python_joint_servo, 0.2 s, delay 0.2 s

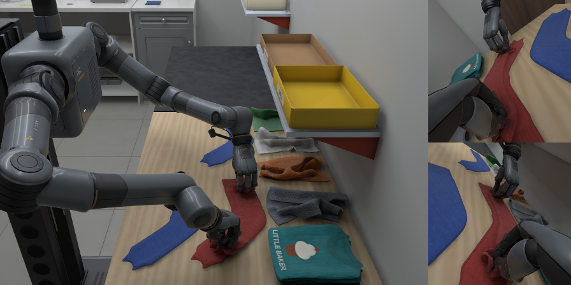R joints 22 84 -47 112 91 -32 -24, 504 -310 25, 0 1 -100, 66 75 1, 0, tips 16 47 120, 24 56 124, 6 56 124, -13 56 121. L joints 43 16 -45 80 59 -64 -29, 578 -70 23, 0 0 -100, -21 98 0, 0, tips 15 -45 121, 24 -56 124, 6 -58 124, -13 -56 121. Torso joints 682. Base. Camera 477 -1061 782, 1 86 -51, 100 -1 0
right.servo_j([0.381, 1.467, -0.827, 1.962, 1.582, -0.558, -0.422])
right.gripper.move(0.000)
right.move_thumb(0.016, 0.047, 0.120)
right.move_index(0.024, 0.056, 0.124)
right.move_middle(0.006, 0.056, 0.124)
right.move_ring(-0.013, 0.056, 0.121)
left.servo_j([0.750, 0.282, -0.790, 1.390, 1.034, -1.123, -0.514])
left.gripper.move(0.000)
left.move_thumb(0.015, -0.045, 0.121)
left.move_index(0.024, -0.056, 0.124)
left.move_middle(0.006, -0.058, 0.124)
left.move_ring(-0.013, -0.056, 0.121)
torso.move(0.682)
base.move(0.000, 0.000, 0.000)

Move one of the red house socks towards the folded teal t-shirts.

right.servo_j([0.362, 1.490, -0.821, 1.974, 1.590, -0.540, -0.435])
right.gripper.move(0.019)
right.move_thumb(0.017, 0.027, 0.124)
right.move_index(0.026, 0.067, 0.125)
right.move_middle(0.006, 0.066, 0.125)
right.move_ring(-0.015, 0.067, 0.121)
left.servo_j([0.737, 0.297, -0.785, 1.409, 1.036, -1.127, -0.517])
left.gripper.move(0.021)
left.move_thumb(0.017, -0.026, 0.124)
left.move_index(0.026, -0.067, 0.125)
left.move_middle(0.006, -0.066, 0.124)
left.move_ring(-0.015, -0.067, 0.121)
